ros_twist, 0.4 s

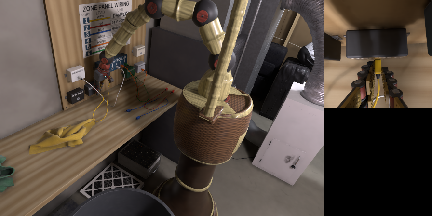R 731 157 951, 32 0 -95, -1 -100 -1, 13. Base. Camera -229 1006 1738, 39 -72 -58, -83 -55 12

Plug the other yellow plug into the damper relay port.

twist: {linear: {x: -0.003, y: 0.000, z: 0.001}, angular: {x: 0.00, y: 0.01, z: 0.00}}
gripper: {position: 0.028}
cmd_vel: {linear: {x: 0.000, y: 0.000}, angular: {z: 0.000}}
